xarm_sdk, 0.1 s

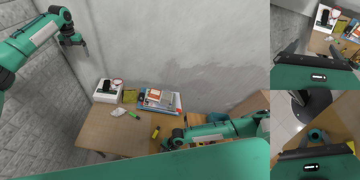R 237 -226 21, -24 26 -94, 74 68 0, 48. L 773 247 474, 1 1 -100, -20 -98 -1, 110. Base. Head -8 50. Camera 132 -12 859, 63 -9 -77, -15 -99 0
right.set_servo_cartesian([236.9, -226.0, 20.7, 180.0, -20.5, 132.5])
right.set_gripper_position(371)
left.set_servo_cartesian([772.6, 246.8, 473.6, -179.4, -0.2, -11.7])
left.set_gripper_position(850)
base.move(0.0, 0.0, 0.0)
head.move(-8.3, 50.4)

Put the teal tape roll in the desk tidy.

right.set_servo_cartesian([237.0, -225.3, 30.0, 179.9, -20.5, 132.5])
right.set_gripper_position(328)
left.set_servo_cartesian([772.7, 246.7, 473.6, -179.4, -0.2, -11.7])
base.move(0.1, 0.0, 0.0)
